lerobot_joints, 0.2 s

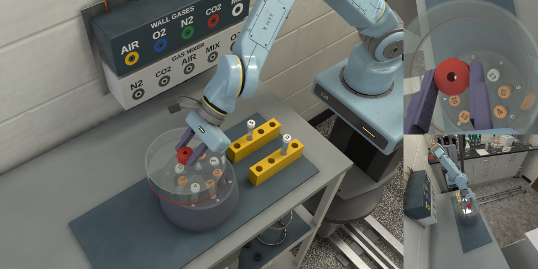R joints 23 42 43 84 118 -34 64, 764 20 236, 71 -1 -70, -2 -100 -1, 33. Torso joints 530. Base. Camera 1033 479 966, -35 -50 -79, -82 58 -1
{"j1.pos": 23.4, "j2.pos": 42.2, "j3.pos": 43.3, "j4.pos": 84.3, "j5.pos": 118.4, "j6.pos": -33.7, "j7.pos": 63.9, "grip.pos": 46, "t1.pos": 530.2, "forward.pos": 0.0, "left.pos": 0.0, "turn_left.pos": 0.0}

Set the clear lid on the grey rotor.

{"j1.pos": 23.3, "j2.pos": 38.3, "j3.pos": 38.2, "j4.pos": 93.6, "j5.pos": 110.0, "j6.pos": -26.1, "j7.pos": 72.2, "grip.pos": 0, "t1.pos": 530.1, "forward.pos": -0.1, "left.pos": 0.0, "turn_left.pos": 0.0}
